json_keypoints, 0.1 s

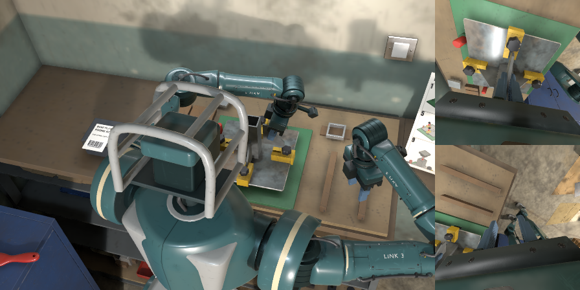R 364 -268 222, 0 0 -100, -70 -71 0, 44. L 497 33 158, -5 28 -96, -98 -19 0, 6. Base. Camera -409 -383 1280, 54 37 -76, 47 -88 -9
{"right": {"points": [364.7, -267.9, 341.8, 386.8, -244.7, 221.8, 342.0, -290.4, 221.8]}, "left": {"points": [502.8, -0.2, 272.7, 484.0, 31.0, 157.6, 509.2, 35.8, 157.7]}, "base": [0.0, 0.0, 0.000]}

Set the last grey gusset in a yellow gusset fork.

{"right": {"points": [364.6, -268.0, 341.8, 386.7, -244.7, 221.8, 341.9, -290.4, 221.8]}, "left": {"points": [502.7, 1.7, 271.9, 486.7, 33.5, 156.9, 506.3, 37.2, 156.9]}, "base": [0.0, -0.1, 0.000]}
